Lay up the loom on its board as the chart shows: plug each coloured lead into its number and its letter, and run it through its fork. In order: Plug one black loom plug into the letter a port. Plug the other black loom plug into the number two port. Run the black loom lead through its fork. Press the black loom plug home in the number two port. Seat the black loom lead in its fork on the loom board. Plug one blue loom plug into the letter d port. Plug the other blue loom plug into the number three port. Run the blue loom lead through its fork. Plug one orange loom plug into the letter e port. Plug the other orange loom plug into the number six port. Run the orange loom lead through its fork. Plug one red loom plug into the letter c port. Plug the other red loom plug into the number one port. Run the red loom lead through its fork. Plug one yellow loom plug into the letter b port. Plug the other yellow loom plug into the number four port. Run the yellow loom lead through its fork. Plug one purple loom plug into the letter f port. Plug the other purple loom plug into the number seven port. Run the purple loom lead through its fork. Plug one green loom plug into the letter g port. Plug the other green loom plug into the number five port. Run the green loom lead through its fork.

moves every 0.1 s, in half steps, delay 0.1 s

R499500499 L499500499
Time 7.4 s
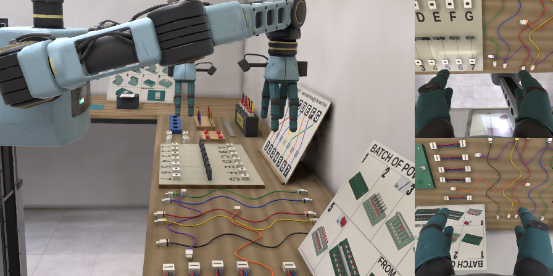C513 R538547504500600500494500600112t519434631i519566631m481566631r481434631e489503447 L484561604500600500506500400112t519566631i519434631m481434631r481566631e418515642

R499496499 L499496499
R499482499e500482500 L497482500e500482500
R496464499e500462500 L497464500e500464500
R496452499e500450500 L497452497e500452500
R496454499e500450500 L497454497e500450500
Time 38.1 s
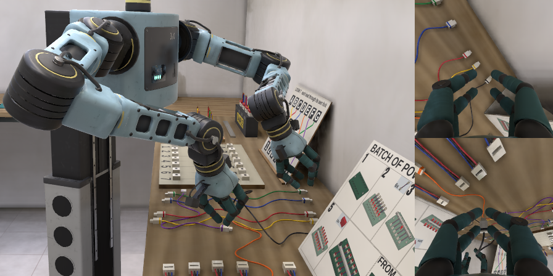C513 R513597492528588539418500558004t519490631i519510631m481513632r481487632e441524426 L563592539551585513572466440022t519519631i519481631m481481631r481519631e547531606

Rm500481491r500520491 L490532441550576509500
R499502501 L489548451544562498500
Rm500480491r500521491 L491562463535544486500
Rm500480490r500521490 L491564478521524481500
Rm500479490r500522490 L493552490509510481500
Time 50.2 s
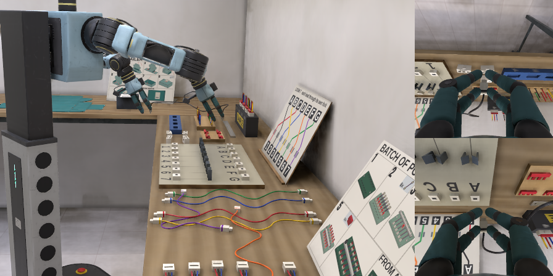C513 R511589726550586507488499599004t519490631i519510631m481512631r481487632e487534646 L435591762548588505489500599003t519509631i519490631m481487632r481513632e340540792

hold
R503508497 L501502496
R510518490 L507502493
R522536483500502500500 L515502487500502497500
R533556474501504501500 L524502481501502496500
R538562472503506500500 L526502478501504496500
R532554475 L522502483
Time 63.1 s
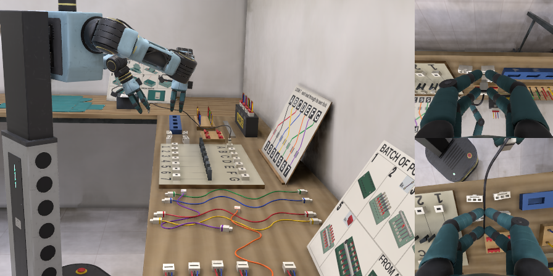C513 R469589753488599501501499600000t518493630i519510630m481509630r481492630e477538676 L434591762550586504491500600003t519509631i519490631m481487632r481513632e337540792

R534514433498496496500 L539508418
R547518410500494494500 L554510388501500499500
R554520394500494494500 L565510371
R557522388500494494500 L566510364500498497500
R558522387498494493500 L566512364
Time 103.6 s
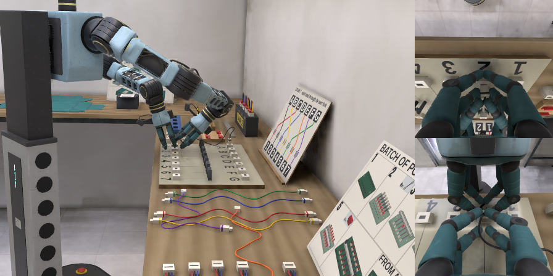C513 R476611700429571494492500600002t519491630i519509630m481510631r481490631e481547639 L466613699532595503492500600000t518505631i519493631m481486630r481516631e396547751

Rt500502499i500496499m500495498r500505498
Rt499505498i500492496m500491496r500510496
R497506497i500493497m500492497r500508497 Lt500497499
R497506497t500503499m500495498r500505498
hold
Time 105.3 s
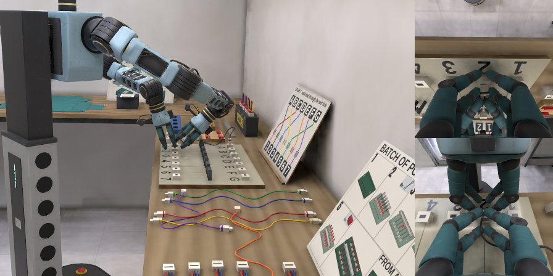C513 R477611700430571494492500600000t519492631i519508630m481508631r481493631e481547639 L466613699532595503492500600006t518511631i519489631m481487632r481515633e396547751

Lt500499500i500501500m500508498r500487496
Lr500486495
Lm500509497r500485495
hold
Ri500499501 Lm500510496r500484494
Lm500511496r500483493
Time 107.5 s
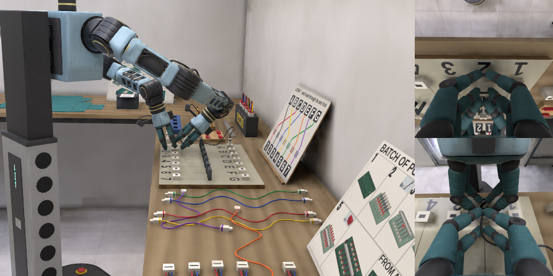C513 R477612700430571494492500600000t519491631i519507631m481508631r481493631e481547640 L466614699532595503492500600004t518510631i519490631m481487632r481513632e396547751

hold
L499504499m500521490r500473486
R496504499t500496500i500505501m500504500r500495500 L499506499
Rt500487500i500514501m500513500r500486500 L500510497m500522490r500473485
Rt500482500i500520501m500519500r500481500 L500512497r500472485
R497502497t500482501i500519501m500516500r500484500 L499512499m500523489r500472485
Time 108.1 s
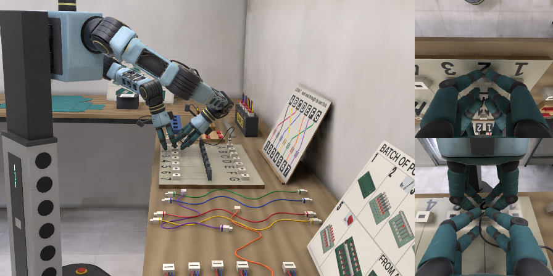C513 R476612700430571494492500600007t519488630i519511630m481515631r481485631e481547640 L466614699532595503492500600004t518510631i519490631m481487632r481513632e396547751

Rt500481502i500520501 L499512499m500524489r500471485
Rt500480502i500521502
Rt500479502i500522502 Lm500525488r500471484
Rt500478502i500524502 Lm500526488r500470484
Rt500478502i500525502 Lm500527487
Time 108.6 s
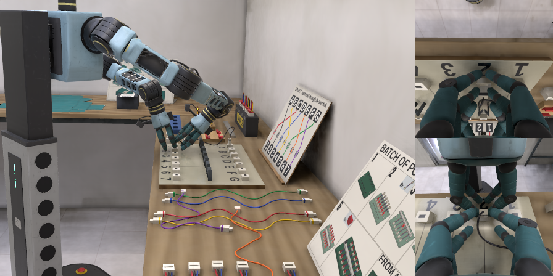C513 R477611700430571494492500600022t519480629i519518628m481527631r481472631e481547640 L466614699533594503492500600004t518510631i519490631m481486632r481513631e396547751

Rt500477502i500525502 Lr500469484
Rt500481502i500521502 Lm500528486r500469483
Rt500498501i500500501
Rt500511501i500491501 Lm500528486r500468483
Rt500514500i500487500 Lm500529485
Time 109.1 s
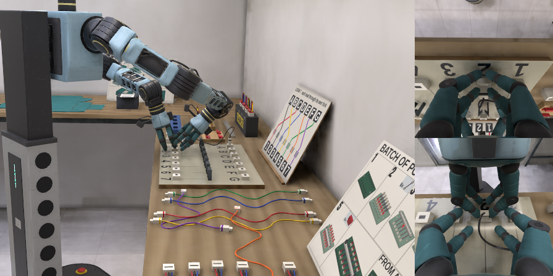C513 R476612699430571494492501600066t519458632i519541631m481528631r481472631e481547639 L466614699533594503492500600004t518510631i519490631m481487632r481512631e396548751

Rt500511500i500487500
Rt500511499i500486499 Lm500530484r500467482
Rt500511499i500485499 L500504497
Rt500512498i500484498 L500500497m500531484
Rt500512498i500483498 L500498497r500466481
Rt501512497i500482497 Lm500531483
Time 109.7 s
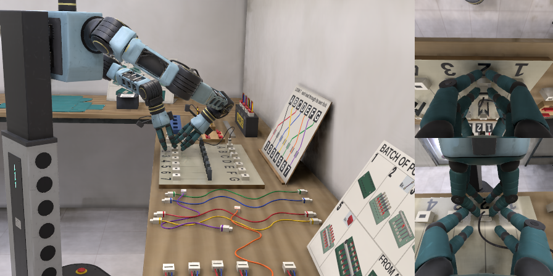C513 R477612699430571494492500600051t518468632i519535632m481528631r481472631e481547639 L466614699533595503492500600004t518510631i519490631m481487632r481512632e396547751

Rt501512498i500482497 Lm500532482r500466480
Rt501511498i500482497 Lm500532481r500465479
Ri500482496
Ri500482496 L501500499m500533480r500465478
Rt500510498i500482496
Ri500482496 L501498499m500533479r500464477
Rt500511498i500481496
Lm500534478r500464476
Ri500480496
Lm500534477
Rt501511498i500480495 Lr500463475
Ri500479495 Lt500504500i500497500m500531478r500467476
R496494499 Lt500516500i500485500m500519483r500478482
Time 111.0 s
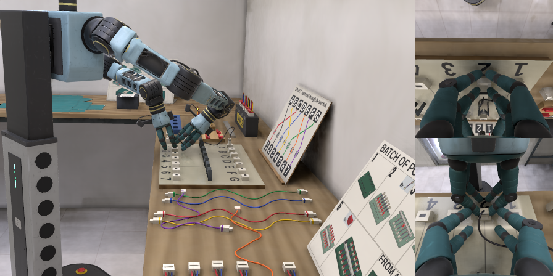C513 R477612699430571494492500600043t518471631i519530631m481528631r481472631e481547639 L466614699532595503492500600004t518510631i519490631m481487632r481512632e396547751

R500484500 L501500499t500517500i500483500m500514486r500484485
R510466501t501512498i500478494 L500502497m500512488r500487488
R517448502 L500504497m500509491r500490491
R526442505501500496500t500500501i500499500 L497504497i500497500m500508494r500493494
R530444509501500490500t500492502i500513504 L499504499m500505496r500495496
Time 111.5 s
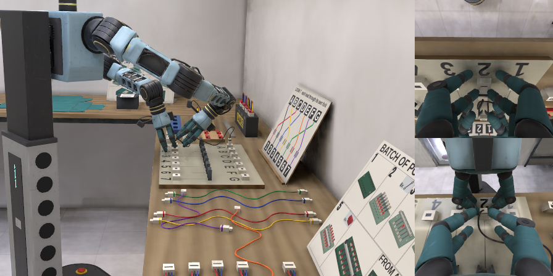C513 R479607700430571494492500600014t519482629i519512627m481528631r481472631e482545639 L467614699532595503492500600038t518527631i519473631m481485627r481513626e396547750

R532454519502500480500t499491501i500516504 L497504500m500503498r500497498
R533464529502500469500 Lm500501500r500500501
R535472536503500462500t500497500i500507501 Lm500498501r500502502
R536476540503500456500 Lm500496503r500504503
R535476542503500456500 Lm500494503r500506503
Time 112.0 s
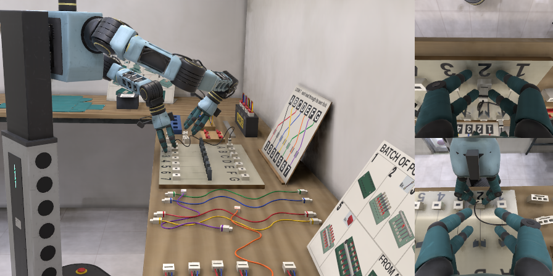C513 R487597704443582495492500600037t518473631i519526631m481528631r481472631e485540639 L467615699532595503492500600039t518528631i519472631m481484626r481515626e396548750

R533478540502500455500 Lm500491504r500509504
R533478540503500456500 Lm500491503r500510503
R533478540505500455500 Lm500493502
R533478540505500455500
R533478540505500455500e507480518
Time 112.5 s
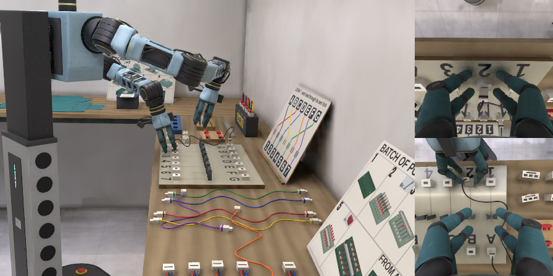C513 R496592713473596497492501600039t519472631i519528631m481528631r481472631e486536642 L467615699532595503492500600039t518528631i519472631m481474631r481526631e396548750

R528482535503500462500
R520486525502500472500 Lr500501500
R510492515502500483500
hold
hold
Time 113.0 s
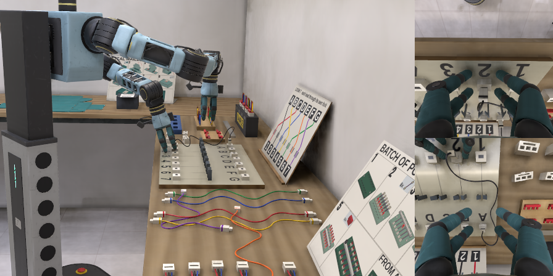C513 R502589720498600500492500600039t519472631i519528631m481528631r481472631e487533646 L467615699532595503492500600039t518528631i519472631m481473631r481528631e396548750

hold
R499500499
hold
hold
L497500500
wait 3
L489488500e502492510
L479474499e499486521
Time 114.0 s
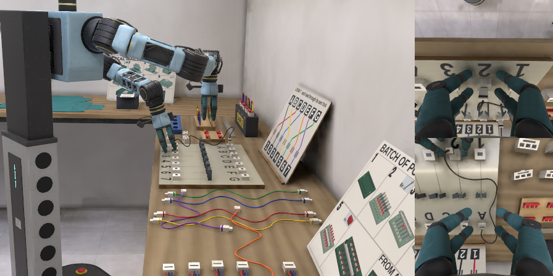C513 R503589721500600500492500600039t519472631i519528631m481528631r481472631e487533646 L466615699532595503492500600039t518528631i519472631m481473631r481528631e396548750

L463452498
L452432495
L446412496
L443398496
L452404495
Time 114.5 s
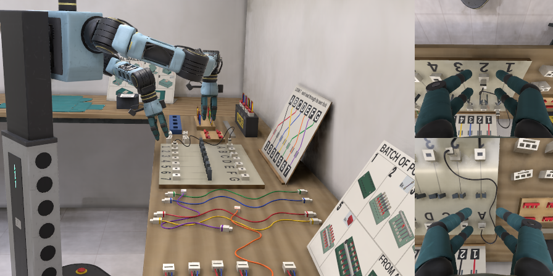C513 R503589721500600500492500600039t519472631i519528631m481528631r481472631e487533646 L458601698533595502492500600039t518528631i519472631m481472631r481528631e395544757

L462424497
L477454498
hold
hold
hold
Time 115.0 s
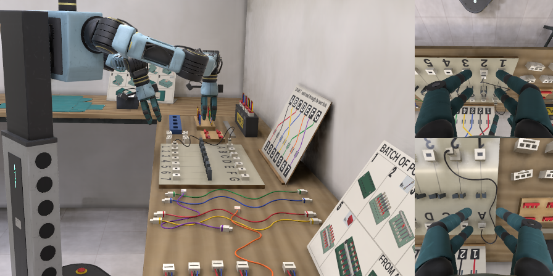C513 R503589721500600500492500600039t519472631i519528631m481528631r481472631e487533646 L452588698532595502492500600039t518528631i519472631m481472631r481528631e395540762

hold
L506516500500500497500t500489500i500511500m500510500r500489500
L516534501500500494500t500494499i500509498m500510498r500490498
L530560501501500490500t500497500i500503500m500504500r500497500
L541578500501500487500t500496500i500504500m500504500r500496500
L550582500500500486500t500490497i500513496m500513496r500487496
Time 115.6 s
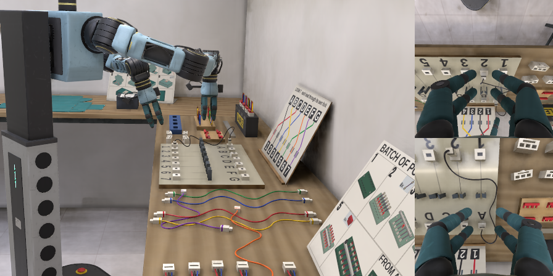C513 R503589721500600500492500600039t519472631i519528631m481528631r481472631e487533646 L455593698534594503492500600025t518521630i519480630m481480630r481520630e395541761

L551572502501500487500t500497500i500503500m500503500r500497500
L542550502t500494498i500509497m500509497r500491497
L531530502t500488495i500518492m500518492r500482492
L517514502t500499500i500502500m500502500r500498500
Lt500507503i500491504m500491504r500509504
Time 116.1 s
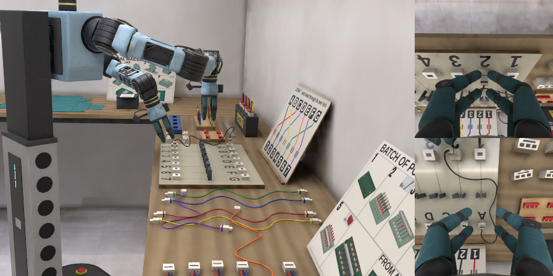C513 R503589721500600500492500600039t519472631i519528631m481528631r481472631e487533646 L465607698541591504492500600002t518510628i519492627m481492627r481508627e395545755

hold
hold
hold
L497506500t500496500i500504500m500504500r500496500
L499512501
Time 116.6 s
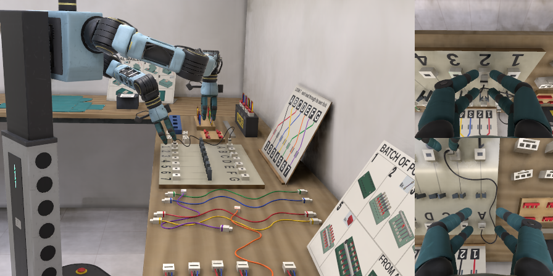C513 R503589721500600500492500600039t519472631i519528631m481528631r481472631e487533646 L466607699541591504492500600017t518517631i519484631m481484631r481516631e395546755

L499514501t500496500m500505500r500495500
L497512500499502499500t500496500i500504500m500504500r500496500
L497512500t500496500i500504500m500504500r500496500
L497512500t500496500i500504500m500505500r500495500
L497514500500500500500t500496500i500504500m500505500
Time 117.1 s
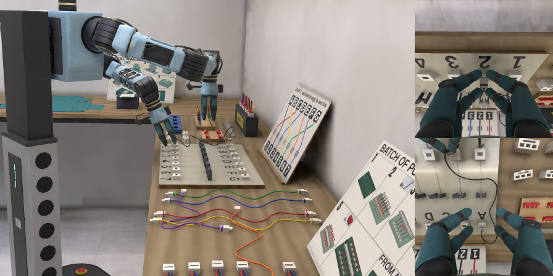C513 R503589721500600500492500600039t519472631i519528631m481528631r481472631e487533646 L466610699541591503492500600005t518511631i519490631m481490631r481510631e395546755

L497516500t500496500i500504500m500505500r500495500
R499502499 L499516499t500496500i500504500m500506500r500495500
L499514499t500495500i500505500m500506500r500495500
Lt500495500i500505500m500506500r500499500
Lt500494499i500506499m500506499r500499499
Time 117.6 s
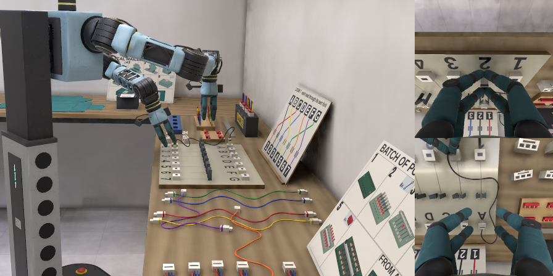C513 R502589720500600500492500600039t519472631i519528631m481528631r481472631e487533646 L466610699542591503492500600000t518506632i519493632m481494632r481509632e394547754

Lt500495497i500508496m500508496r500491496
Lt500487493i500521489m500519490r500477490
Lt500479487i500532478m500530479r500465479
Lt500474482i500538470m500538470r500459470
Lt500474483i500538470r500459470
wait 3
L497510503t500477485i500536473m500536472r500461472
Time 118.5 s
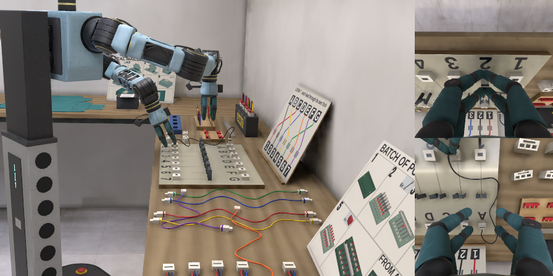C513 R502589720500600500492500600039t519472631i519528631m481528631r481472631e487533646 L466610698543590503492500600000t518503631i519494632m481495632r481510632e394547754

L497508503t500492493i500519486m500519486r500477486
L497506503t500513500i500492498m500491498r500504497
L497504503t500519500i500478499m500478499r500518499
L497502500t500520502m500475500r500522500
Lt500514501m500479501r500519501
Lm500492500r500508500
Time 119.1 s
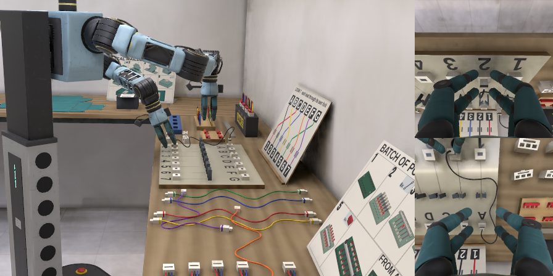C513 R503589720500600500492500600039t519472631i519528631m481528631r481472631e487533646 L466611699542591503492500600025t518521631i519479631m481479631r481522631e394547754

Lm500499500r500501500
hold
L497500500
Lm500501500
L497498500
L494490500
L487478499e503488511
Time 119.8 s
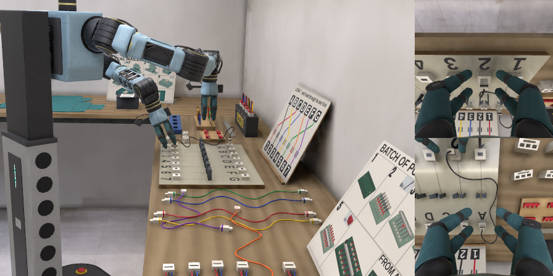C513 R503589720500600500492500600039t519472631i519528631m481528631r481472631e487533646 L466610699541591503493500600039t518528631i519473631m481471631r481528631e395547754

L473454499e502480524
L458428498
L443404496
L435394496
L442408497
